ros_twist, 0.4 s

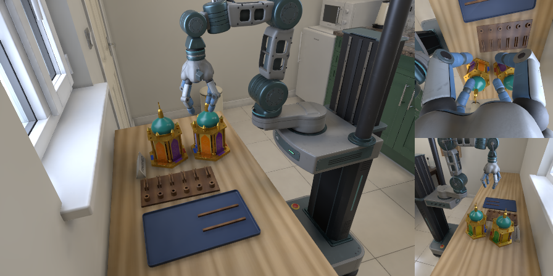R 478 -27 333, 0 0 -100, 59 -81 0, 70, tips 0 -45 157, 44 0 157, 0 44 157, -44 0 158. Base. Camera 664 800 730, -20 -82 -54, -96 28 -7

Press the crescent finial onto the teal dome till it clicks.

finished: true
